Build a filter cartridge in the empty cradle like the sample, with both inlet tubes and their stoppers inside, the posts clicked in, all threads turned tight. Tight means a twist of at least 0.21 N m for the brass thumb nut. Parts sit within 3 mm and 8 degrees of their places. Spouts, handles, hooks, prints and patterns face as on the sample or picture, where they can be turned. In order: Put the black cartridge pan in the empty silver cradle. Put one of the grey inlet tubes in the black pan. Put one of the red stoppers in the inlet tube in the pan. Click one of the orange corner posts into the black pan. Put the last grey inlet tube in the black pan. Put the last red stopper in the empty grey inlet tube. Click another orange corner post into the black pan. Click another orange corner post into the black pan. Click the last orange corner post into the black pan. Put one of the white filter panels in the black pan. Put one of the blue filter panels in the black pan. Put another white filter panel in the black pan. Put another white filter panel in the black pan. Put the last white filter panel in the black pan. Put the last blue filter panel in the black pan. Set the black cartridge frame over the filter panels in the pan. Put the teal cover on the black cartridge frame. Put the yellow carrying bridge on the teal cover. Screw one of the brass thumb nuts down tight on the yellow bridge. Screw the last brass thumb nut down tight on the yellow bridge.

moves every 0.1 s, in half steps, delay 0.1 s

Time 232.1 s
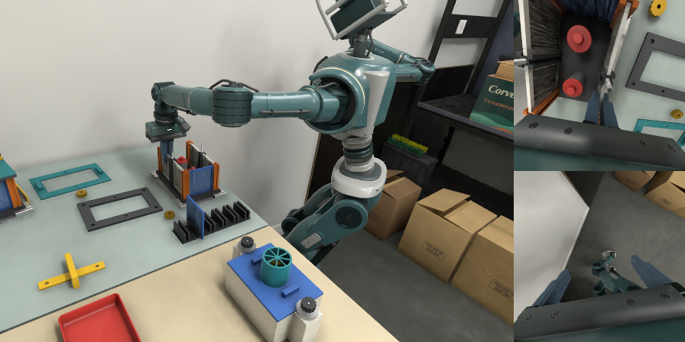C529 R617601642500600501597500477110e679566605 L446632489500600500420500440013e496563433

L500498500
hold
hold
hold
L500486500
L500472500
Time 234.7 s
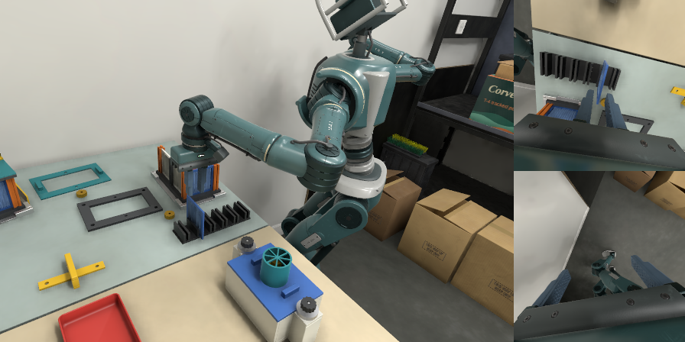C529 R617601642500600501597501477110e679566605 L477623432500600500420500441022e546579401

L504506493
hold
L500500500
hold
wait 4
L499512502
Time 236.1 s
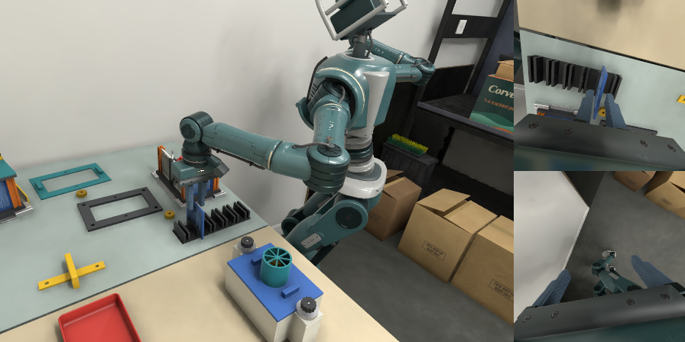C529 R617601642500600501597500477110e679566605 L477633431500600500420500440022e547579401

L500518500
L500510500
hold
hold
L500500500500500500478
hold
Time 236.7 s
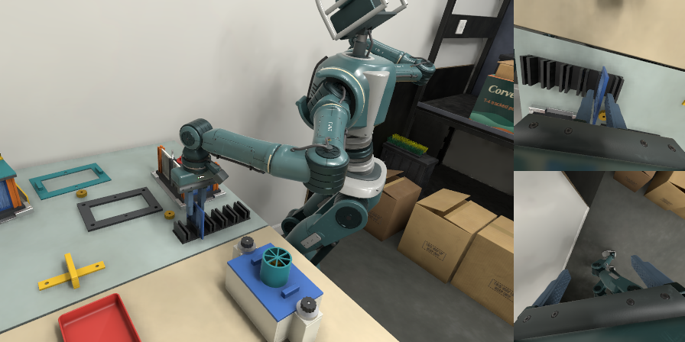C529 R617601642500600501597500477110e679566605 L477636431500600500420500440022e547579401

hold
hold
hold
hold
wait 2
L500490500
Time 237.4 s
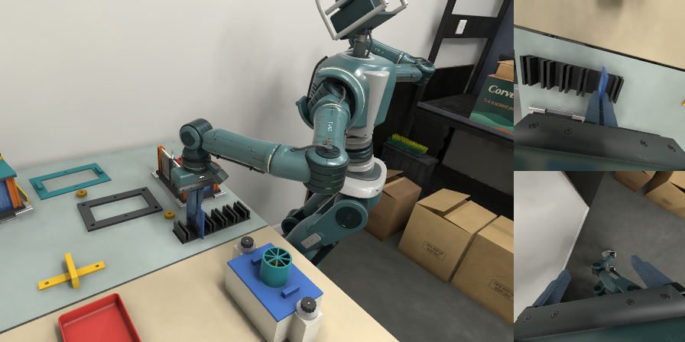C529 R617601642500600501597500477110e679566605 L477636431500600500420500440004e547579401

L500480500
L500472500
L500466500
L500458504500494500500
L497450510500486500500
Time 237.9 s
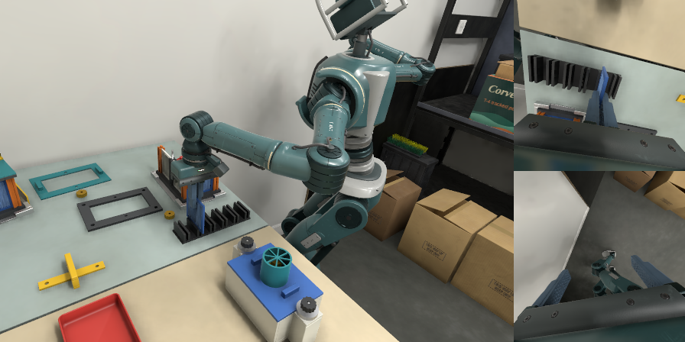C529 R617601642500600501597500477110e679566605 L477629432500600500421500439004e546579401

L492438518500476500500
L490432529501468498500
L486432540501466498500
L480436549500464500500
L479442555500464500500
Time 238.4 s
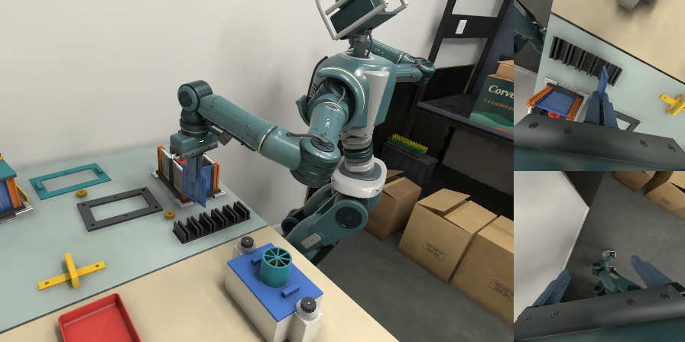C529 R617601642500600501597500477110e679566605 L474611439500600500439500421004e537574403

L479446559500464500500
L477452563500464500500
L475456566500464500500
L473460570500464500500
L473464573500464500500
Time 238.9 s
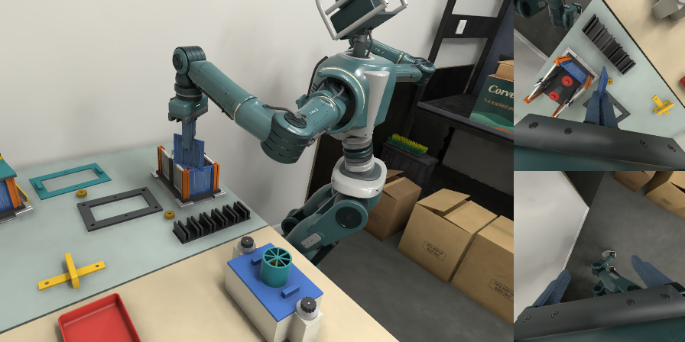C529 R617601642500600501597500477110e679566605 L468597457500600500470500405004e521564410

L472468574500464500500e448456541
L471472576502464501500
L471476576502464501500
L471484576500464500500
L470492578500464500500
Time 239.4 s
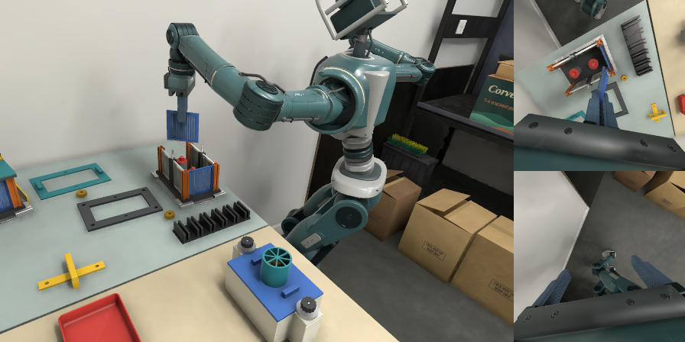C529 R617601642500600501597500477110e679566605 L460589477500600500504500400004e506553423

L470500578502464501500
L471514576502464501500
L474526571500464500500e467484555
L478540561500464500500
L480550549499466502500
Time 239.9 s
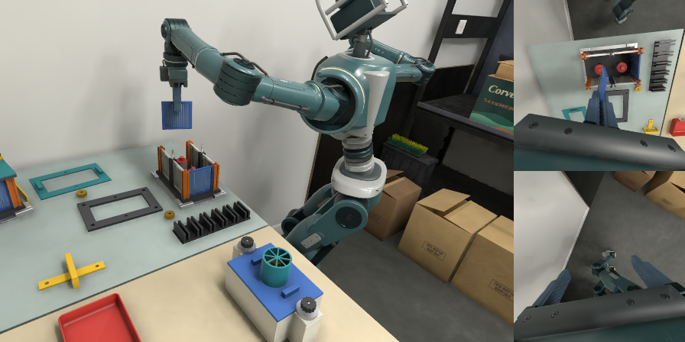C529 R617601642500600501597501477110e679566605 L452593498501600500538500407004e496549439

L488558532500470500500
L493556519502474501500
L497540510502482501500
L498524503500488500500
hold
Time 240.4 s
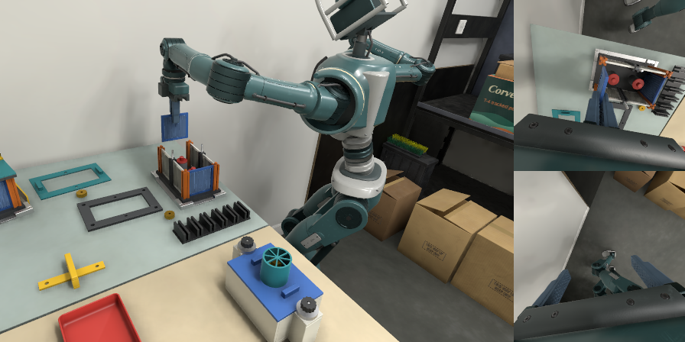C529 R617601642500600501597500477110e679566605 L450606505500600500559500419004e493552442

L500502500
hold
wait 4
L503504499
L504508500502500501500
L502508501
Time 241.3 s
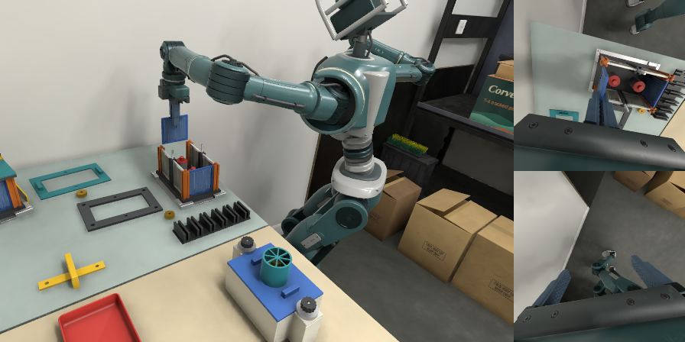C529 R617601642500600501597500477110e679566605 L450607505500600500560500420004e493553442

L500506500
L500504500
L500504500
L500506500
L500506500
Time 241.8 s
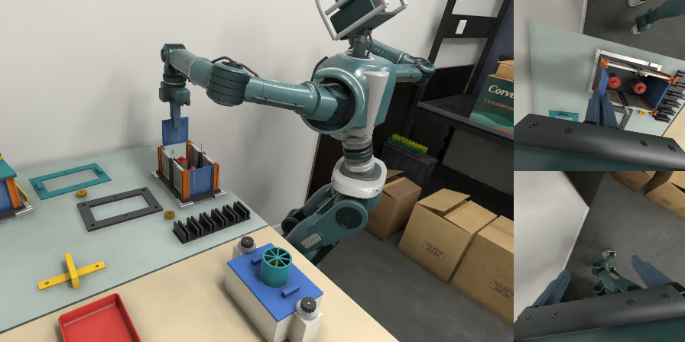C529 R617601642500600501597500477110e679566605 L450609505500600501560501420004e493553442

L500506500
L500506500
hold
L500502500
hold
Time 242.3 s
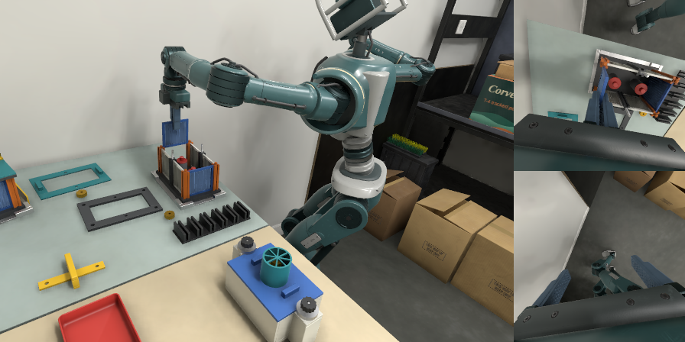C529 R617601642500600501597500477110e679566605 L450611505500600501560501420004e493554442

hold
L500514500
L500528500
L500540500
L500546500
L500552500
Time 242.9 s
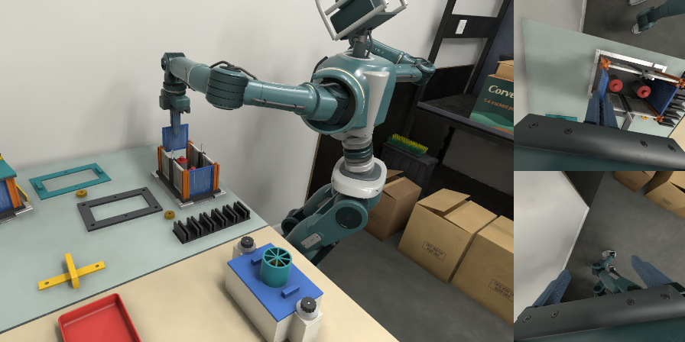C529 R617601642500600501597500477110e679566605 L450617505500600501560501420004e492557442

L500552500e495514504
L500548500e497508505
L500542500e497508505
L500530500e497514501
L500520500e497512501
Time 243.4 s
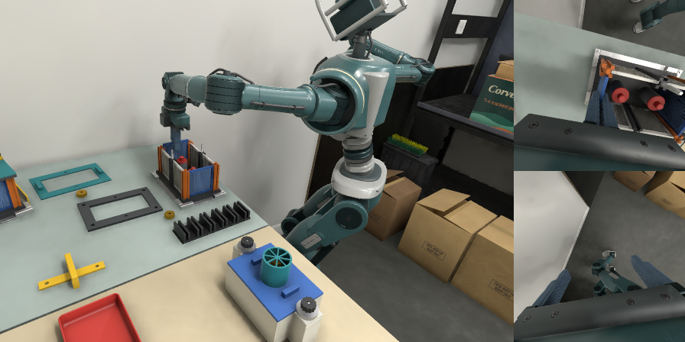C529 R617601642500600501597501477110e679567605 L450630505500600501560501420004e491560443

L500512500e499502502
L500506500e499502502
hold
hold
hold
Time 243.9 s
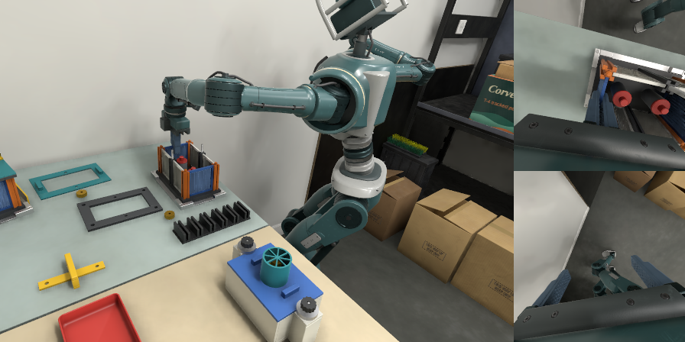C529 R617601642500600501597501477110e679566605 L450632505500600501560501420004e491561443

hold
hold
hold
L500504500
L500502500500500500514
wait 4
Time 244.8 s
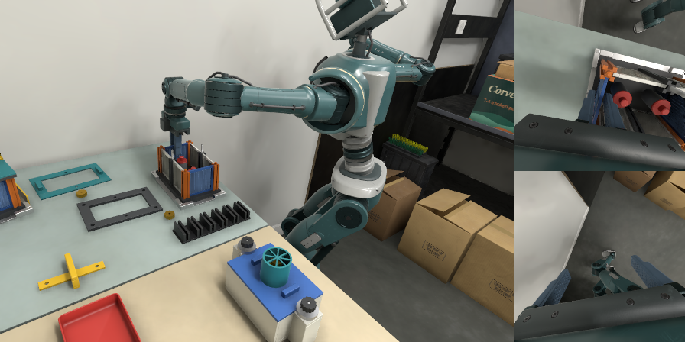C529 R617601642500600501597500477110e679566605 L450632505500600501560501420018e491561443

hold
hold
L500484500
L499468497
L497452494
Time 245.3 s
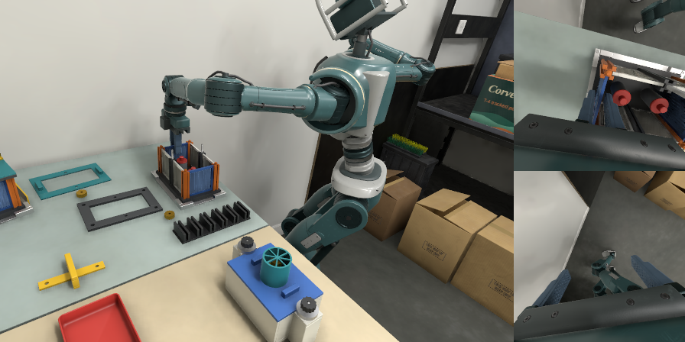C529 R617601642500600501597500477110e679566605 L450629505500600501560501420018e491560442

L492440490498500499529
L477440472
L462454454
L450478436
L442504426500502500500
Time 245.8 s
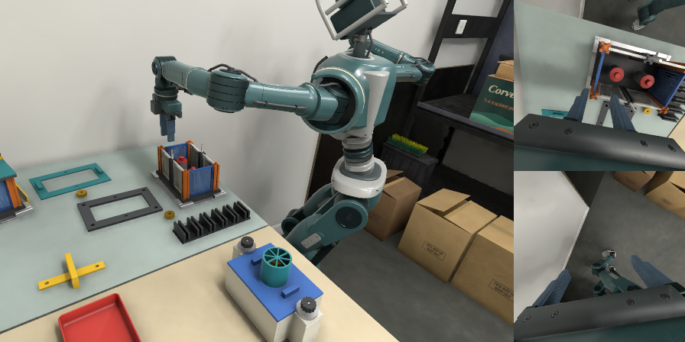C529 R617601642500600501597501477110e679566605 L442616495500600500560500420047e493557439

L437526421
L440538425e497514501
L440546428e493518508
L442550429e490522513
L446554431
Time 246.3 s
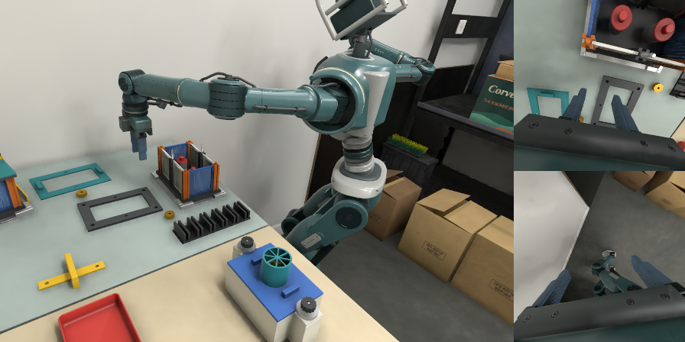C529 R617601642500600501597501477110e679566605 L426626474500600500559500419047e492562440

L449554437499502502500
L458548450
L466544459
L479532473
L488520486
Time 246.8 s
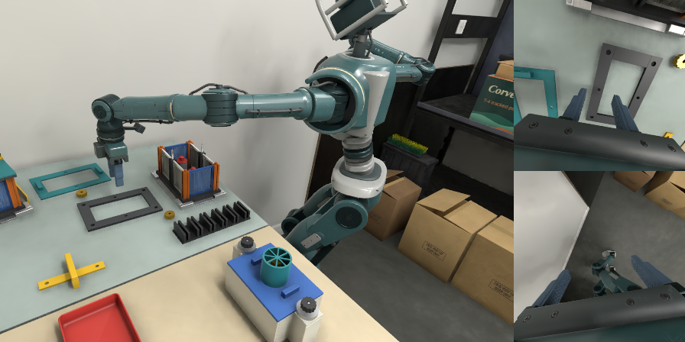C529 R617601642500600501597500477110e679566605 L415639461500600500558500419047e488570447

hold
L498502499
hold
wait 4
L498512503
L497526505
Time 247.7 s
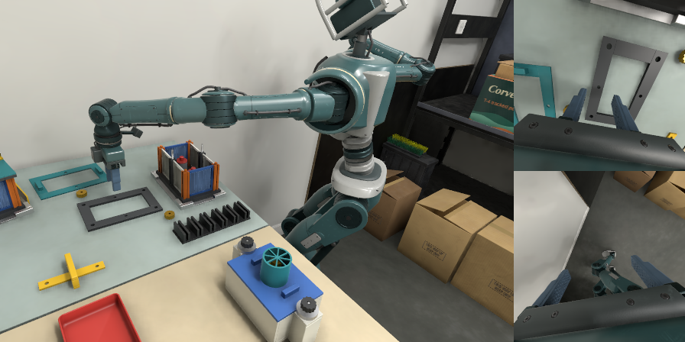C529 R617601642500600501597500477110e679566605 L415640460499600500558500419047e488571449

L498538503
L499544502
L499540502
L499532502
L500520500
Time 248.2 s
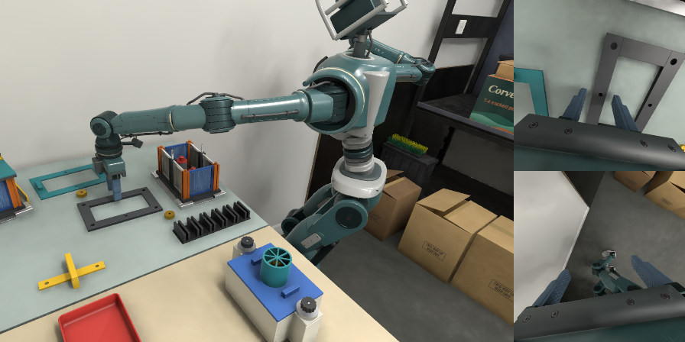C529 R617601642500600501597500477110e679566605 L414650461500600500558500419047e487577453

L500510500
hold
hold
L500500500500500500460
L500500500500500500460
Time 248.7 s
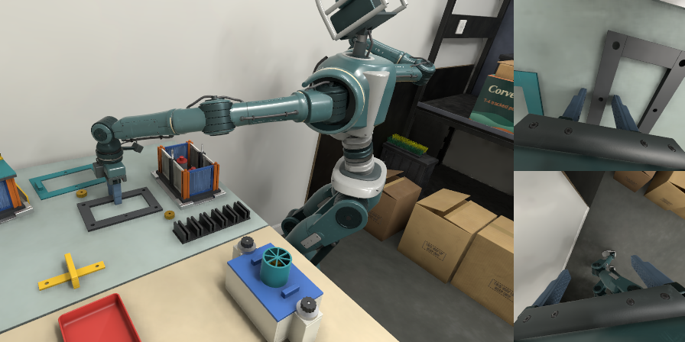C529 R617601642500600501597500477110e679566605 L414652461500600500558500419046e487578453

L500500500500500500460
hold
hold
hold
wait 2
L500486500500504500500
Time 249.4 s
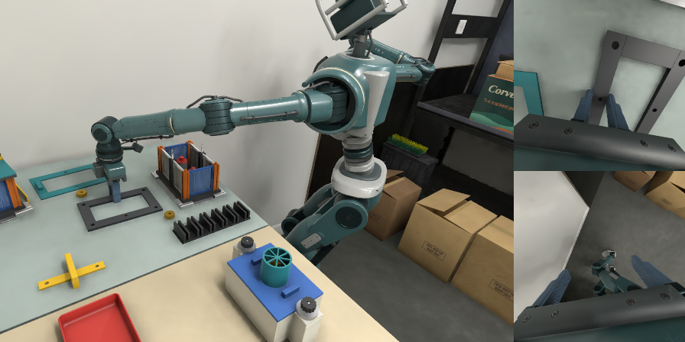C529 R617601642500600501597500477110e679566605 L414652461500600500558500419026e487578453

L502472501500510500500
L503452502500518500500
L509438505500526500500
L515432509498532499500
L522432513498534499500
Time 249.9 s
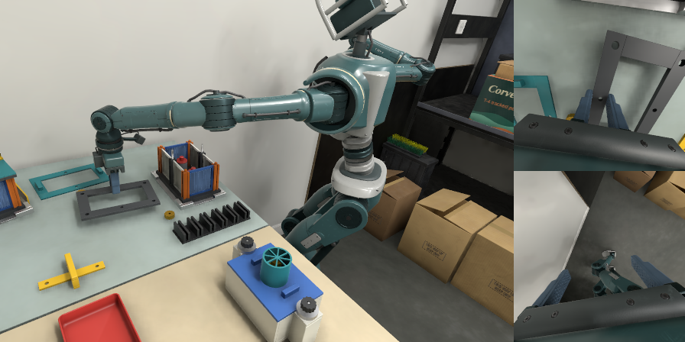C529 R617601642500600501597500477110e679566605 L415641462499600500544500410026e489570446

L529436517501536498500
L534440520501536498500
L541442524500536500500
L546446527500536500500
L550454529501536498500
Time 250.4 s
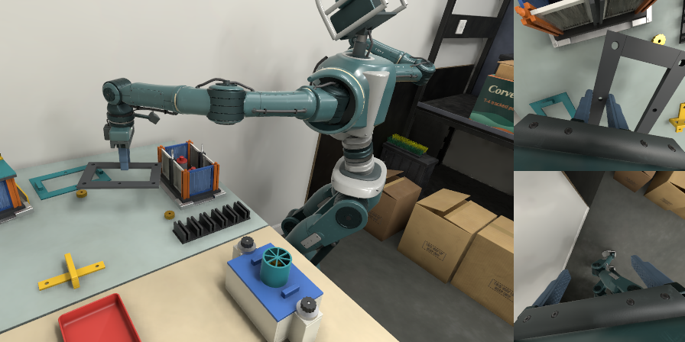C529 R617601642500600501597500477110e679566605 L425624468499600500511500401026e495562436

L551458532501534498500e520478474
L554462534500536500500
L557468534498536499500
L560472536501536498500
L560476536501534498500
